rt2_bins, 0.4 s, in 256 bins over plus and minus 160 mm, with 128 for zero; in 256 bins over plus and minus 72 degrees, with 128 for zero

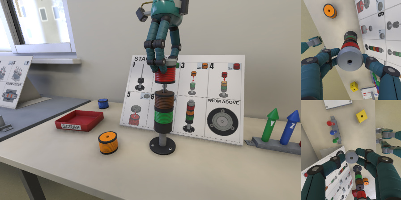R 501 -206 297, 0 0 -100, -99 13 0, 21, tips 0 -19 145, 12 18 146, -12 18 146. L 501 83 238, 0 0 -100, 95 -32 0, 43, tips 0 30 145, 12 -30 146, -12 -30 146. Base. Head 17 19. Camera 189 27 256, 90 28 -32, 29 -96 0

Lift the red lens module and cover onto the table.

0 128 128 128 128 128 128 243 128 128 128 128 128 128 128 128 128 118 125 170 128 128 128 198 128 128 128 128 128 128 128 128 128 128 128 128 128 128
